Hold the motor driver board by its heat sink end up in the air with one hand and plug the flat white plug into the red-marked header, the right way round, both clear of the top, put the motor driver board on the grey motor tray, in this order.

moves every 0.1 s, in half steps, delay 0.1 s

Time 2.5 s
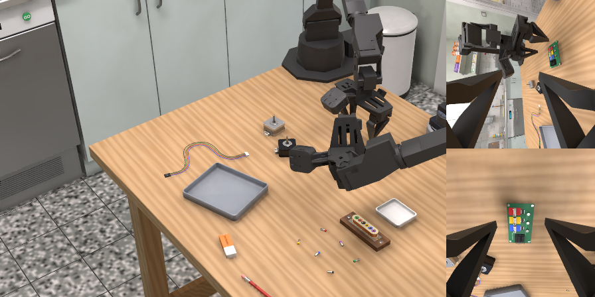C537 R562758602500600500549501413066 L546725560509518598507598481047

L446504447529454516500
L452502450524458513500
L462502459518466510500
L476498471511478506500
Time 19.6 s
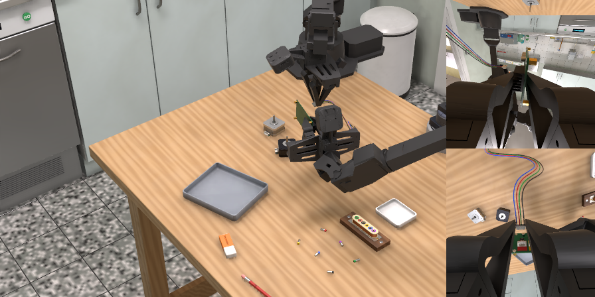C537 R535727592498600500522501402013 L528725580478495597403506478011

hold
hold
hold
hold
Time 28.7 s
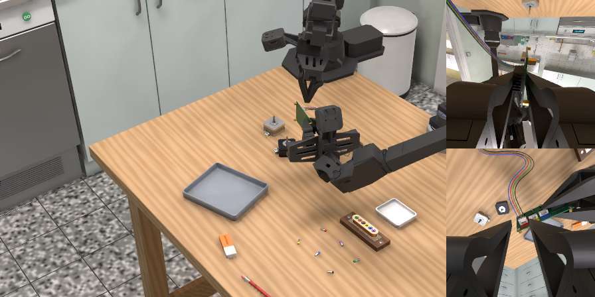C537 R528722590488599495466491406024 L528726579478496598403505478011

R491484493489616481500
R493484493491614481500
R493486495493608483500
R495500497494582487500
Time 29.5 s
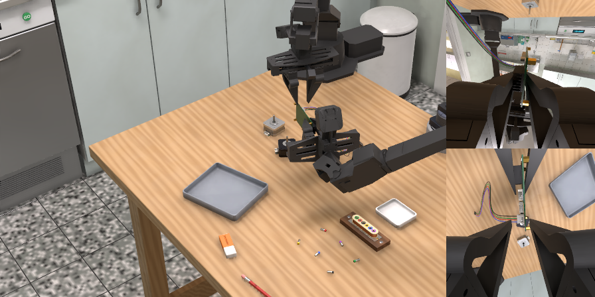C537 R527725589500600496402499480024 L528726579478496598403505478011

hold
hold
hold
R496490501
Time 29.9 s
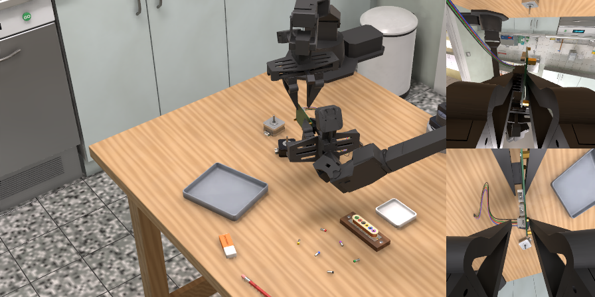C537 R527727589500600497402499481024 L528726579478496598403505478011

R494498499
R494496499496500501500
hold
hold
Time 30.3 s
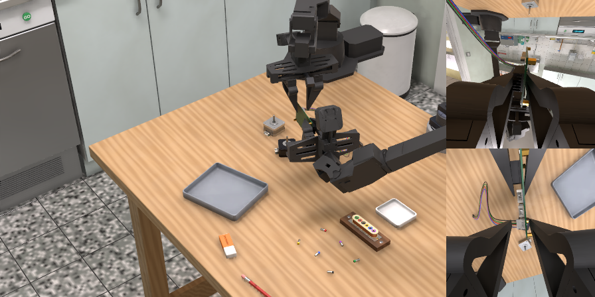C537 R527728589500600496402499481024 L528726579478496597403505478011

hold
R493488497496500501476
R492488497
R491488495
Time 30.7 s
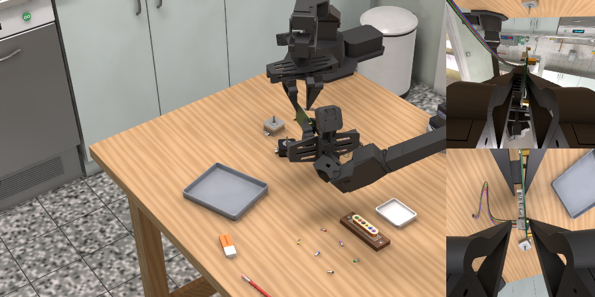C537 R527728589500600496402499480016 L528726579478497597403505478011

hold
hold
hold
L498472500
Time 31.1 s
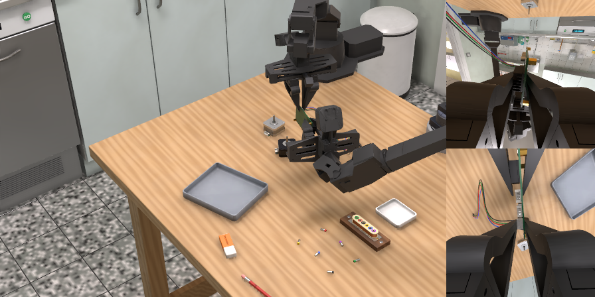C537 R526728589500600496402499480009 L528726579478497597403504478011

hold
hold
R495488497496502503517
R495486497
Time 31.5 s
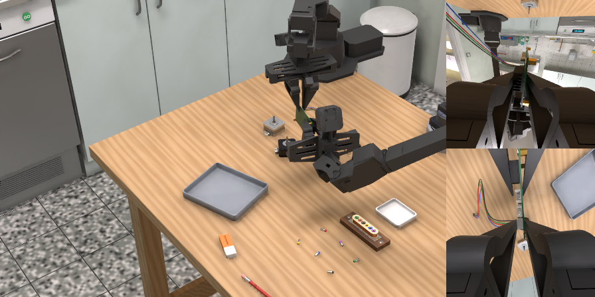C537 R526728589500600496402499480009 L528726579478497597403504478011

R495484497
R497484494496502501500
R503484493
hold
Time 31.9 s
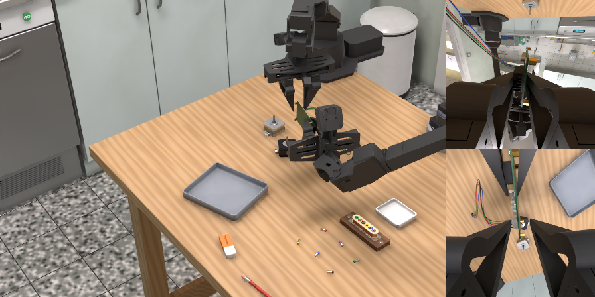C537 R525728589499600496402499481026 L528726580478497598402504479011

hold
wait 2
R499472496496500501511 L496472499
R497456496494500501534 L496472499503500506500
R500430500490500501500 L496472501
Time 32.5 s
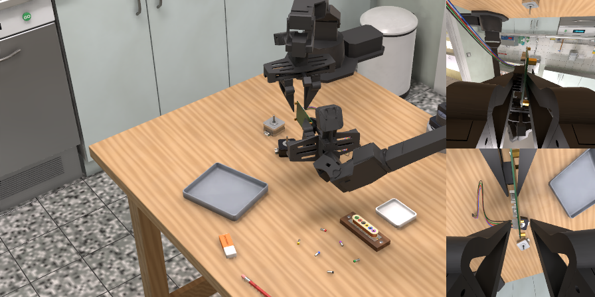C537 R525727589500600496402499481035 L528726580478497598402504478011

R502412502486502500527 L496472501505500503500
R507416505479502497500 L496470499508500489500
R511426505473504494500 L496470499512502468500
R513444504464506491500 L496470499517502439500
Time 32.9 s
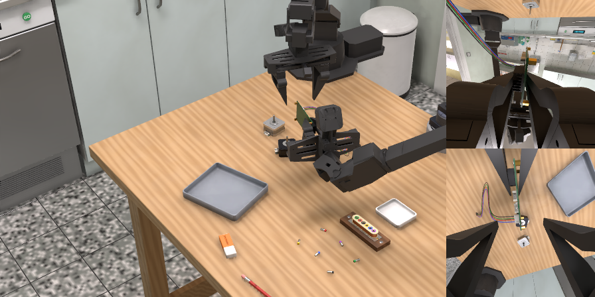C537 R526720589501600493402499481066 L528726580478497598403510479011

R515462504462506489500 L496472499523504418500
R517468504464506489500 L496470499525504405500
R515470504468506490500 L496470499526504401500
R511474505475504494500 L498470498528504399500
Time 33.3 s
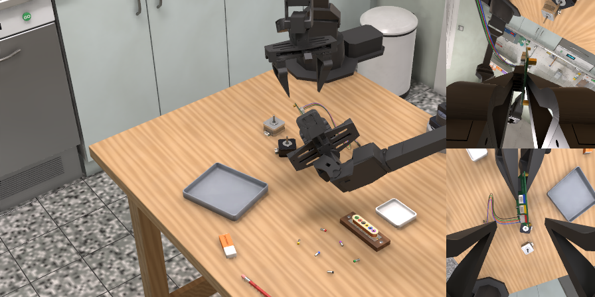C537 R528718589506597477401503484066 L528726580478497598421560485011

R507476503 L498470498528504399500
R501480504 L498470498528504401500
R498482502 L498470498527504407500
R498480502 L498470498522502426500
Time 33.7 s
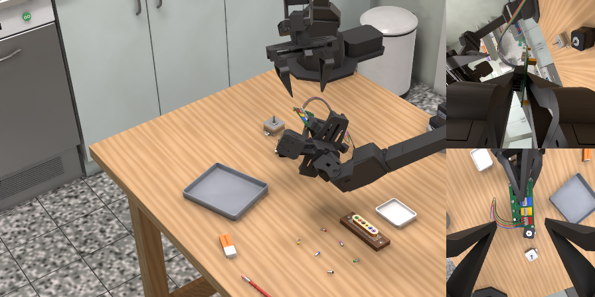C537 R529719590509595471401504485066 L528726580478497598473596497011

L498472498515502449500
L498472498510500474500
hold
hold
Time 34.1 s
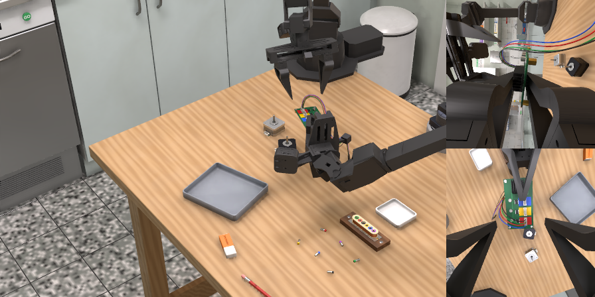C537 R529719590509595471401505486066 L528726580478496598504600505011

L498472498503500504500
hold
hold
hold
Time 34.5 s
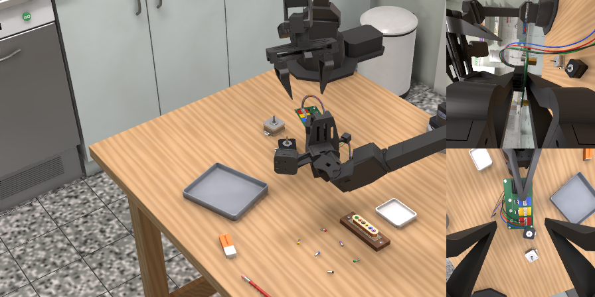C537 R529719590509595471401505486066 L528726580478497598505600505011

R500478502492500503500
R500484502491500505500
R502498502491502507500
R504510501491502507500
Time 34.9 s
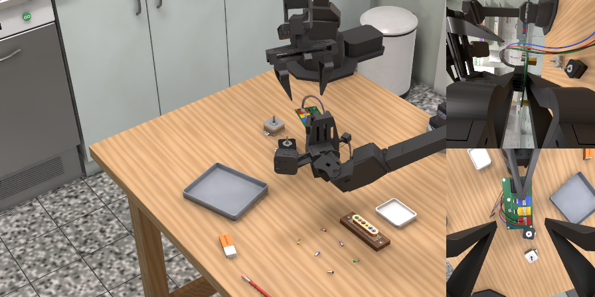C537 R529721590507595471401503486066 L528726580478497598505600505011

R506524499493500507500
R504530499497500505500
R502522498
R502514498
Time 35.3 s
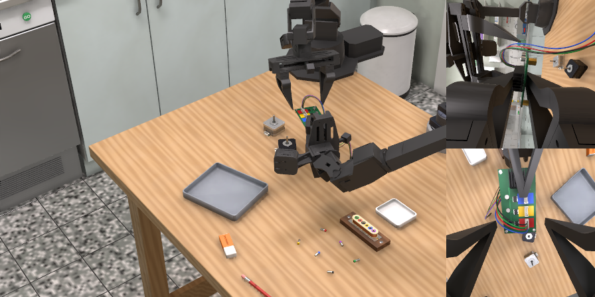C537 R529728590505595470401501486066 L528726580478497598505600505011

hold
hold
hold
R502496498498498500460
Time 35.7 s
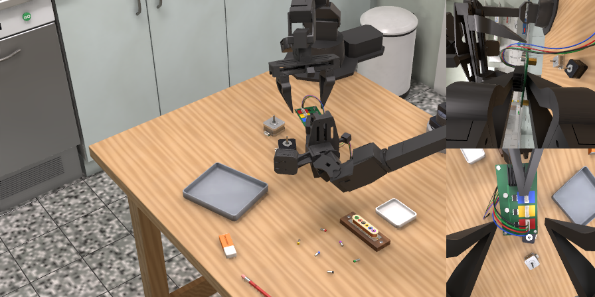C537 R529729590505595470401501487066 L528726580478497598505600505011

R502496498498498500460
R502496498498498500460
R502494498498500500460
R498494498498500500460
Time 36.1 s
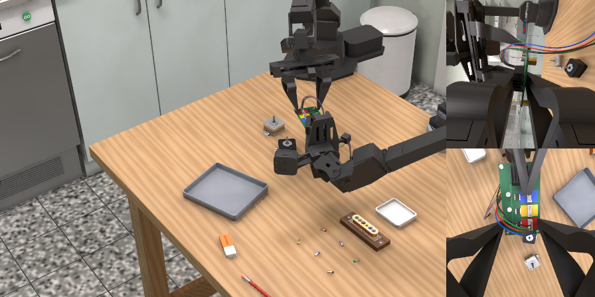C537 R530729590505595470401501485038 L527726579478497597505600505011

R494494499498502500462
hold
hold
hold
R498494498498500500536
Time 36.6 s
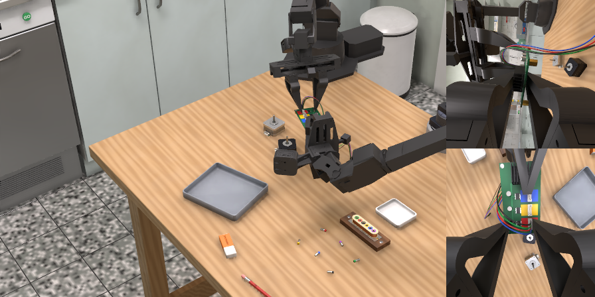C537 R530729590505595470401501486030 L528726579478497598505600504011

hold
hold
hold
hold
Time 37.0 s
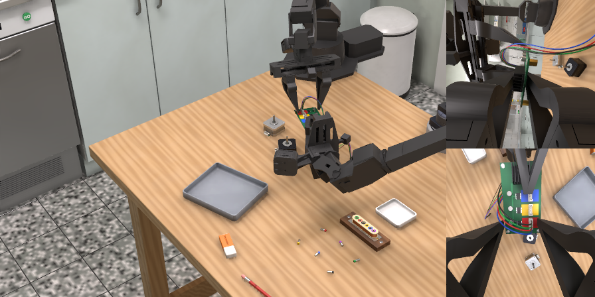C537 R530729590505595470401501486054 L528726579478497597505600504011

hold
hold
hold
R495496497
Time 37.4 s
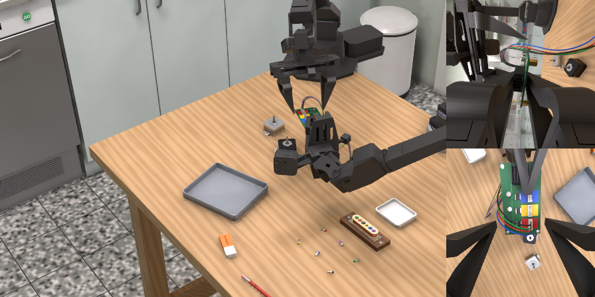C537 R530729590505595470401501486066 L528726579478497598505600504011

R497502494
R497504494
hold
R497498496
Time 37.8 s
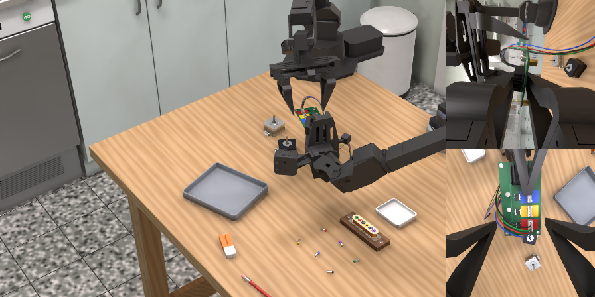C537 R530730589505595470401501486066 L528726579478497598505600504011

hold
hold
R498494498496500501460
R498494498496500501460
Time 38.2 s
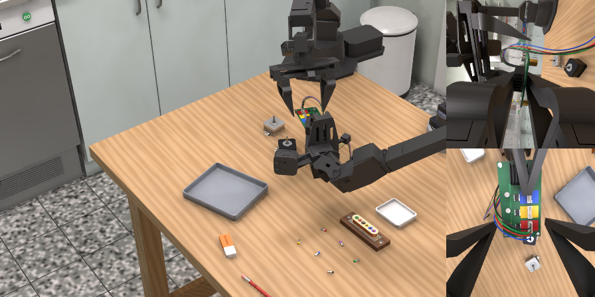C537 R530731589505595470401501486057 L528726579478497598505600504011

R498492498496500501460
R498490498496500501460
R500490498498500500490
R500490498498500500490
R500490498498500500490
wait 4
R500486498496500501500 L498470498505500505514
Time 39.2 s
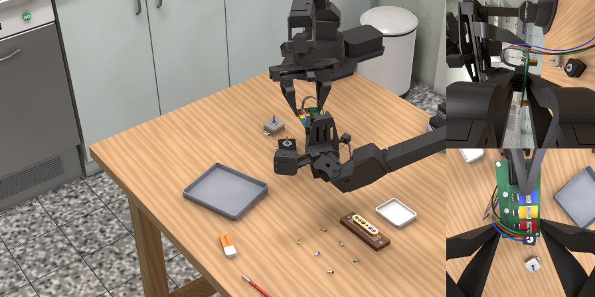C537 R530731589505595470401501486049 L528726579478497598505600504011

R497484496 L497468496505500505530
R497482496494500501500 L499464496
L501460492503500508500
R496480499 L504462475
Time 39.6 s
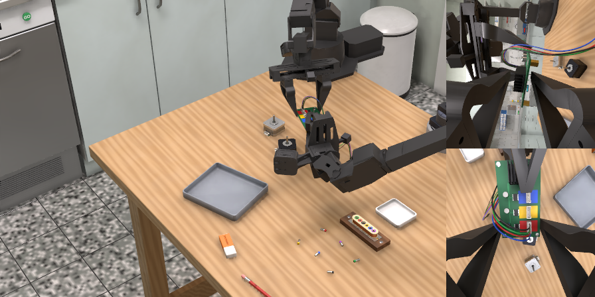C537 R530731589505595470401501486049 L528726579479497598506600505037

R494476503492500501500 L508464454
R492478517 L515464425
R488480528 L520464402
R473486526494500501500 L526464387
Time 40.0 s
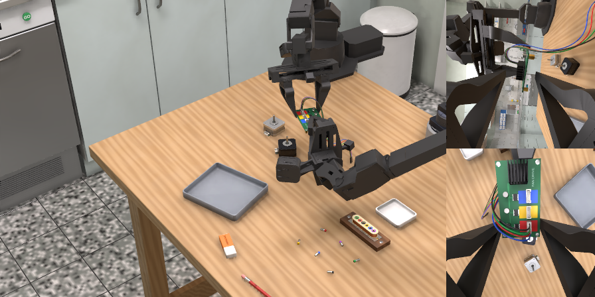C537 R529732591505595470401501486049 L530727570479497598506600505041

R455496511498498500500 L528464385
R430506480500496500500 L526466397501500508500
R410516448502494500500 L523468418
R395524428502492500500 L517468449
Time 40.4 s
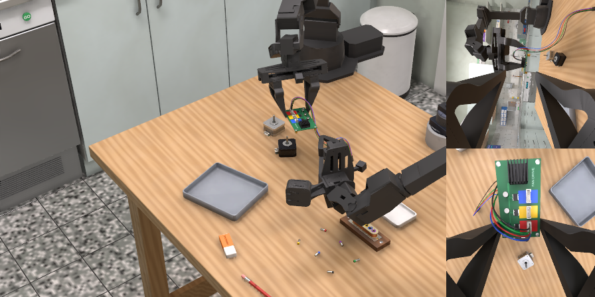C537 R520735590506596472401501483049 L533727553478496597506600505041

R388526423502490500500 L512466474
R385526430502490500500 L509466491
R382524438502490500500
R380524453500490500500
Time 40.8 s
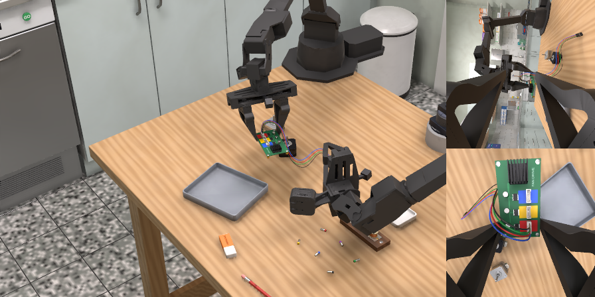C537 R502742579508597476403503477049 L534727550478496598506600505041

R382524468500488500500
R394526481500490500500
R409532489500492500500
R438542493498494500500
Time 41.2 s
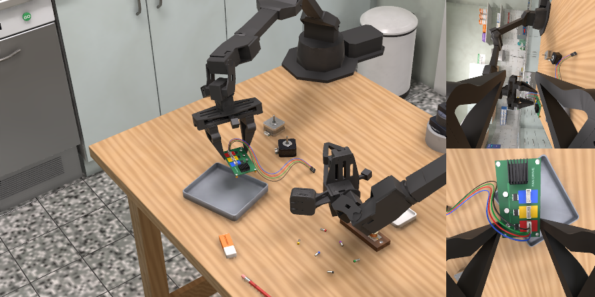C537 R484750576511597479404504471049 L534727550479496598506600505041

R465548493
R485538492
R495524491
R499510492
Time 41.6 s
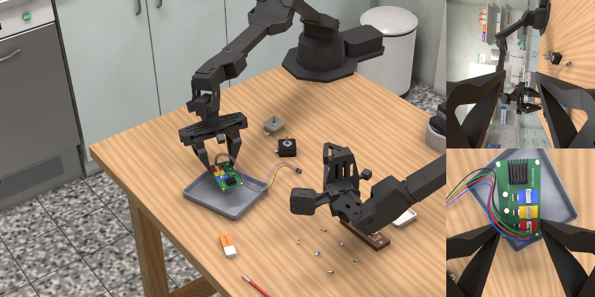C537 R480759576511597479405504469049 L534727550479496598506600505041

R499500494
hold
hold
hold
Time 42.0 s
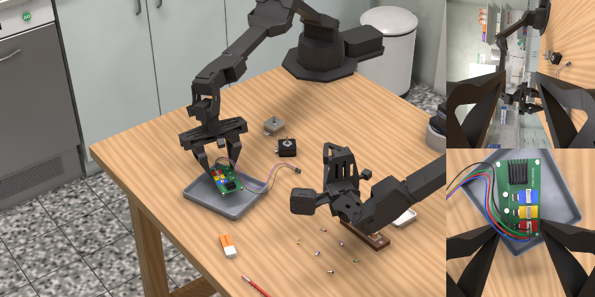C537 R480760576511597479405504469049 L534727550479496598506600505041

hold
hold
hold
R497494492496498503500
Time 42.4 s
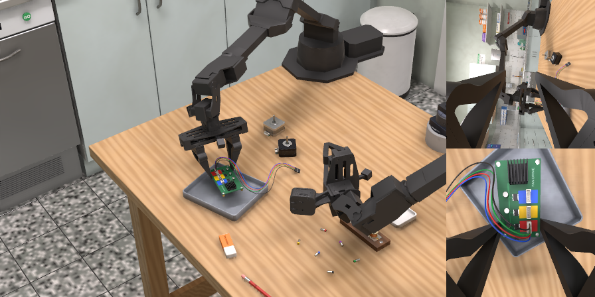C537 R480760576511597479405504469049 L534727550479496598506600505041

R495502491497496505500
R497516490
R499526492499496504500
R503528493498498502500
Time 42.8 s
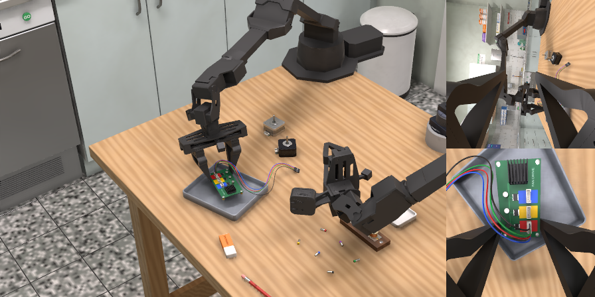C537 R479764575510597479405503468049 L534727550479496598506600505041

R503526495
R503514493
R501506494
R501504494498500498500
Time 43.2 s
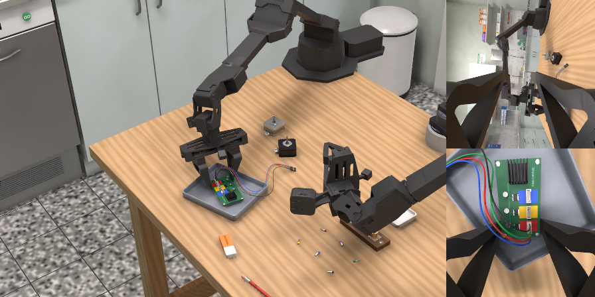C537 R479767575510597479405503468049 L534727550479496598506600505041

hold
hold
hold
hold
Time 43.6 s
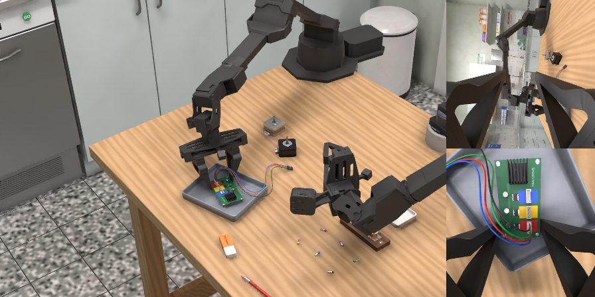C537 R479767575510597478405503468049 L534727550479496598506600505041

hold
hold
hold
hold
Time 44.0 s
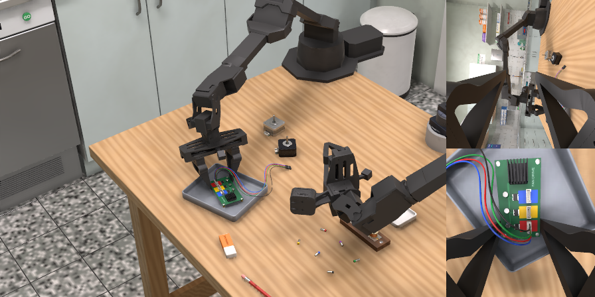C537 R479767575510597478405503468049 L534727550479496598506600505041

hold
hold
hold
hold
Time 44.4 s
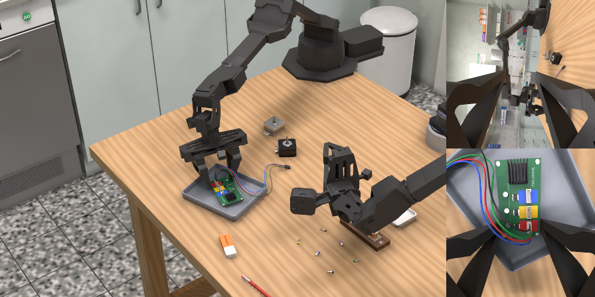C537 R479767575510597478405503468049 L534727550479496598506600505041

hold
hold
hold
hold
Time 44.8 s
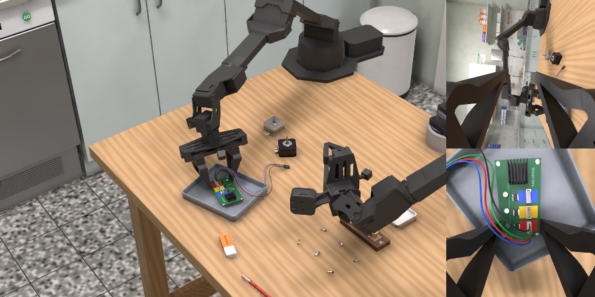C537 R479767575510597478405503468049 L534727550479496598506600505041

R499488496496500503500
R495472495494500503512
R493460493493500505500
R489448494
R485432496
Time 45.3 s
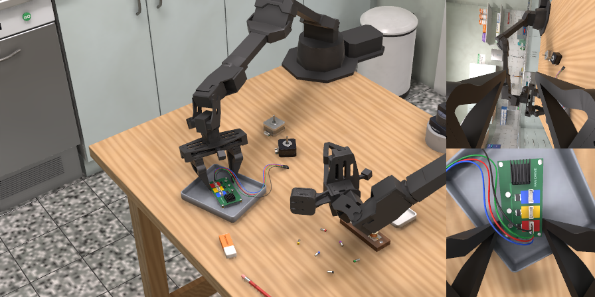C537 R479767574510597478405503468061 L534727550479496598506600505041

R484414500493502507505
R484390504
R487362510
R491344523491500505500
